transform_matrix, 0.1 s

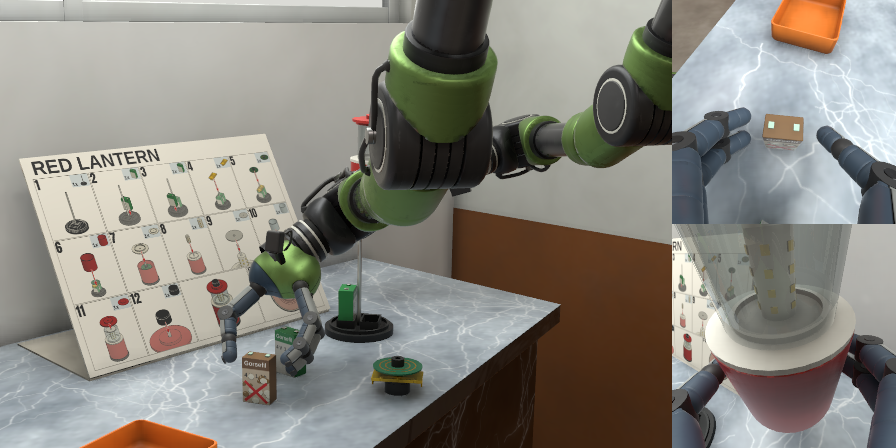R 679 -301 844, 81 50 -31, 52 -85 0, 89, tips 0 -53 146, 12 53 146, -12 53 146. L 483 118 715, -34 64 -69, 88 47 0, 59, tips 0 39 145, 12 -38 147, -12 -38 147. Base. Camera -336 787 1095, 70 -68 -21, -69 -72 0
right matrix: 0.267 0.523 0.810 0.679 0.163 -0.852 0.497 -0.301 0.950 0.000 -0.313 0.844; gripper: 0.089; thumb: 0.000 -0.053 0.146; index: 0.012 0.053 0.146; middle: -0.012 0.053 0.146
left matrix: -0.321 0.884 -0.339 0.483 0.614 0.467 0.637 0.118 0.721 -0.004 -0.693 0.715; gripper: 0.059; thumb: 0.000 0.039 0.145; index: 0.012 -0.038 0.147; middle: -0.012 -0.038 0.147
base: 0.000 0.000 0.000

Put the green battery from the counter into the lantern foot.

right matrix: 0.266 0.523 0.810 0.679 0.163 -0.852 0.497 -0.301 0.950 0.000 -0.312 0.845; gripper: 0.074; thumb: 0.000 -0.019 0.142; index: 0.012 0.025 0.144; middle: -0.012 0.025 0.145
left matrix: -0.297 0.908 -0.295 0.493 0.627 0.419 0.657 0.092 0.720 0.010 -0.694 0.753; gripper: 0.060
